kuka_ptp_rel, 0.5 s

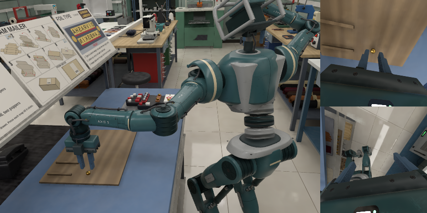R joints 149 66 -108 112 -53 115 -130, 312 -310 321, 0 0 -100, 0 -100 0, 110. L joints 97 129 -93 79 85 -92 -84, 47 724 46, -1 -1 -100, -56 -83 1, 27. Torso joints 319. Base. Camera -787 800 646, 82 -38 -43, -44 -90 -5

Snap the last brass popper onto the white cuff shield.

L: PTP_REL {A1 1.00, A2 -0.41, A3 -2.77, A4 -1.14, A5 -0.18, A6 2.12, A7 -0.51}
